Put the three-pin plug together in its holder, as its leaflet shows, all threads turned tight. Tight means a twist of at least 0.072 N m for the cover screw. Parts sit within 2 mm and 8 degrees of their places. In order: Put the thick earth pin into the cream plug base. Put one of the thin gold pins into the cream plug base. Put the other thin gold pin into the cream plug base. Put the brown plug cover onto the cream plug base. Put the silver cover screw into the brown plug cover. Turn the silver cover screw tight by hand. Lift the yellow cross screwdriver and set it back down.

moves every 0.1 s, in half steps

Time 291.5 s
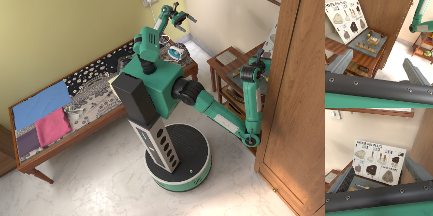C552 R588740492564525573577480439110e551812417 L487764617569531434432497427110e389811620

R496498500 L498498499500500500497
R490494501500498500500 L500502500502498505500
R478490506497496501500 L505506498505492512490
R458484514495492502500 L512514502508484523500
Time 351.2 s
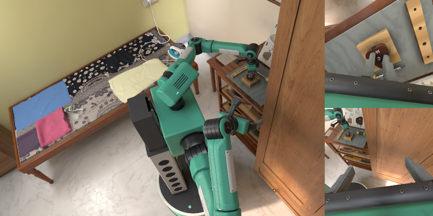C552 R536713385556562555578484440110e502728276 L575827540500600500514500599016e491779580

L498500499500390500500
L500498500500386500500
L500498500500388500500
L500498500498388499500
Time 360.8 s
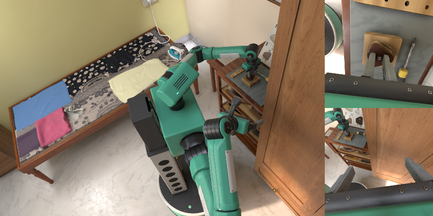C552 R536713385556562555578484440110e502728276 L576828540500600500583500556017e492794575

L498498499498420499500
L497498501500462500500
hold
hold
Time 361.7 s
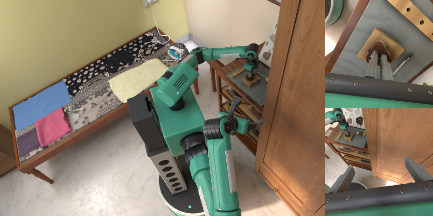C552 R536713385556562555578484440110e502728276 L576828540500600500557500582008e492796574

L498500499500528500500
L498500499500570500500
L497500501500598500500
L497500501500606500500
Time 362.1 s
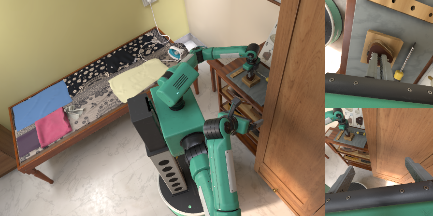C552 R536713385556562555578484440110e502728276 L576828540500600500586500551008e492794575

L497500501500608500500
L498500499500608500500
L498500499502606501500
L497500501502606501500
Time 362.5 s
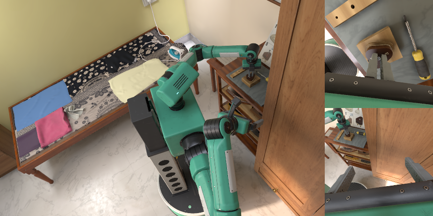C552 R536713385556562555578484440110e502728276 L576828540500600500597500476008e492791576

L497500501500606500500
L497500501499608502500
L497500501500608500500
L497500501500608500500
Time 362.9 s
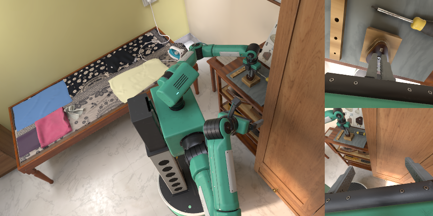C552 R536713385556562555578484440110e502728276 L576828540500600500552500414008e491788577

L498500499502606501500
L497500501502606501500
L497500501500606500500
L497500501500606500500
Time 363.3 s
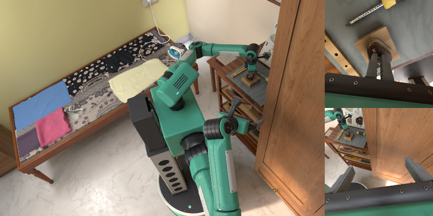C552 R536713385556562555578484440110e502728276 L576828540501600500477500403008e491786578

L497500501502608501500
L497498501502608501500
L497498501501606503500
L496498500501606503500
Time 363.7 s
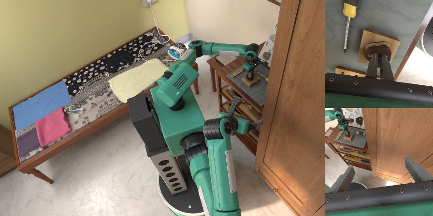C552 R536713385556562555578484440110e502728276 L576828540500600500415500448008e492783579

L496498500500606500500
L496498500500608500500
L497498501500606500500
L497498501501608503500
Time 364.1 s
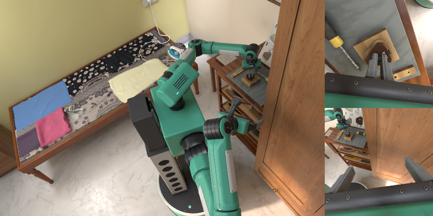C552 R536713385556562555578484440110e502728276 L576828540501600500401501513008e491782579

L497498501502608501500
L496498498502608501500
L496498500502606501500
L496498500499608502500
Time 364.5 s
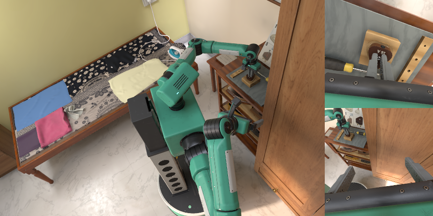C552 R536713385556562555578484440110e502728276 L576828540501600500447500585008e491780580

L497498501499608502500
L497498501502606501500
L498498499500580500500
L498498499500540500500
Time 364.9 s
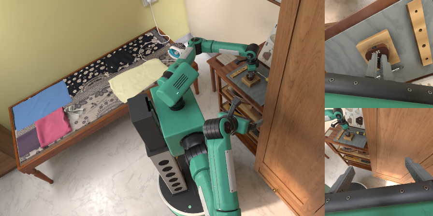C552 R536713385556562555578484440110e502728276 L575828540500600500515500599008e491778580

hold
hold
L498498499500500500510
L498498499500500500509
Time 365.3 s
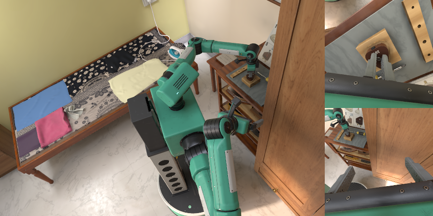C552 R536713385556562555578484440110e502728276 L575828540500600500520500598017e491778580

hold
L498484499
L498462499500498500504
L507452499505484496500
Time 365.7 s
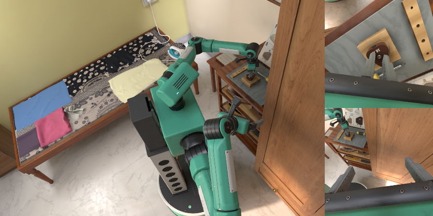C552 R536713385556562555578484440110e502728276 L575824540500600500519500598020e492777580

L518462496509460491504
L527480492513442489500
L530494491516436488505
L532500492516434488500
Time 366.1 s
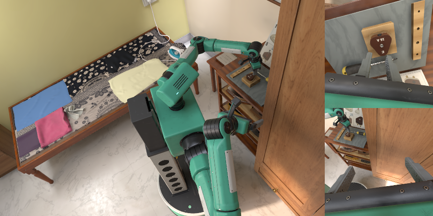C552 R536713385556562555578484440110e502728276 L581820539505599510482491598029e497776578

L532500492516432488504
L531500494516432488500
L530500491517432486505
L530500491517432486500e549494468
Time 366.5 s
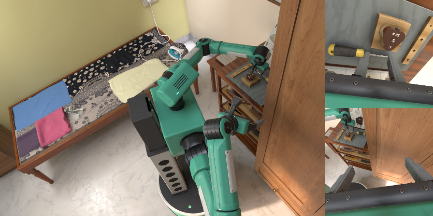C552 R536713385556562555578484440110e502728276 L588820537505597524437484576038e506778572

L530500491517432486504e552478467
L532500492516432488500e553468465
L532500492516432488505e555458462
L532500492517432486500e558450456
